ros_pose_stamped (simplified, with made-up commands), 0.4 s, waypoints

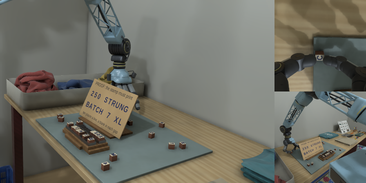R 772 346 29, 2 -8 -100, 23 -97 8, 13, tips 0 -20 158, 30 114 165, 0 16 160, -30 112 167. Base. Camera 288 -922 443, 40 88 -25, 92 -39 8
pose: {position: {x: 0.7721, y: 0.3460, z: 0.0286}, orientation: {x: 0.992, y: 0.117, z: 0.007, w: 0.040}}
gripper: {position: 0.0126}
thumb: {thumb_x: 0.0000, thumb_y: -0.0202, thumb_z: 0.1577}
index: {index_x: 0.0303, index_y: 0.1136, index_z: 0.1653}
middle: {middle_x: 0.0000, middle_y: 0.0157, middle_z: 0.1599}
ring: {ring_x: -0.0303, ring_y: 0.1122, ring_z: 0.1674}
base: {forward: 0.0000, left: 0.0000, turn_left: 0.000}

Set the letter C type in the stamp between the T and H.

pose: {position: {x: 0.7721, y: 0.3444, z: 0.0357}, orientation: {x: 0.992, y: 0.117, z: 0.007, w: 0.041}}
gripper: {position: 0.0000}
thumb: {thumb_x: 0.0000, thumb_y: -0.0171, thumb_z: 0.1568}
index: {index_x: 0.0303, index_y: 0.1031, index_z: 0.1721}
middle: {middle_x: 0.0000, middle_y: 0.0117, middle_z: 0.1572}
ring: {ring_x: -0.0303, ring_y: 0.1099, ring_z: 0.1685}
base: {forward: 0.0001, left: 0.0000, turn_left: 0.000}
